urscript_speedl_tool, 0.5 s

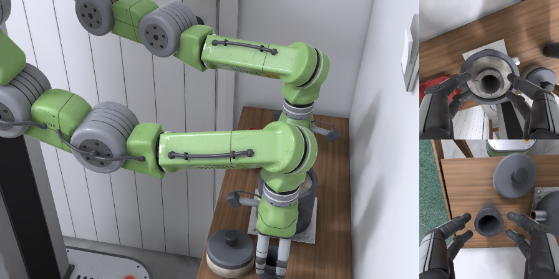R 123 753 634, 0 100 0, 20 0 98, 63, tips 18 -39 147, 18 40 147, -18 39 147, -18 -39 146. L 177 723 844, 0 100 0, -53 0 -85, 63, tips 18 40 147, 18 -39 147, -18 -39 147, -18 39 147. Base. Camera 867, 0 61 79, 100 -1 0

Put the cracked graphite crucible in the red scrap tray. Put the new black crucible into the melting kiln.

speedl(in_tool([0.001, 0.000, 0.025, 0.00, 0.00, 0.00]), a=5) # right
rq_move(165) # right
set_thumb([0.000, 0.017, 0.000]) # right
set_index([0.000, -0.014, 0.000]) # right
set_middle([0.000, -0.014, 0.000]) # right
set_ring([0.000, 0.014, 0.000]) # right
speedl(in_tool([0.002, -0.001, 0.027, 0.00, 0.00, 0.00]), a=5) # left
rq_move(164) # left
set_thumb([0.000, -0.017, 0.000]) # left
set_index([0.000, 0.014, 0.000]) # left
set_middle([0.000, 0.014, 0.000]) # left
set_ring([0.000, -0.014, 0.000]) # left
set_base([0.000, 0.000, 0.000])
